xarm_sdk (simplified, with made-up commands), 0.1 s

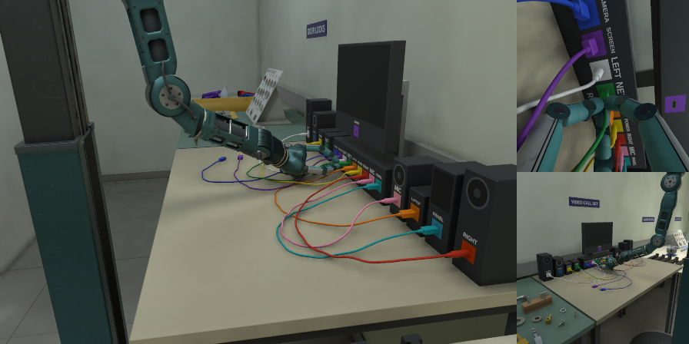R 562 57 894, 98 -13 -16, 2 -70 72, 3, tips 0 -8 151, 9 5 153, -9 5 153. Base. Camera 84 -891 1210, 25 92 -30, 96 -27 -3
arm.set_servo_cartesian([561.9, 56.6, 894.4, 102.3, -42.8, 74.3])
arm.set_gripper_position(16)
arm.move_thumb(0.0, -8.0, 151.1)
arm.move_index(9.0, 5.2, 152.9)
arm.move_middle(-9.3, 5.4, 153.4)
base.move(0.0, 0.0, 0.0)

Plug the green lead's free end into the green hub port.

arm.set_servo_cartesian([567.2, 55.8, 895.3, 102.1, -42.9, 74.3])
arm.set_gripper_position(0)
arm.move_thumb(0.0, -14.7, 154.7)
arm.move_index(3.5, 1.7, 152.4)
arm.move_middle(-3.3, 1.9, 151.9)
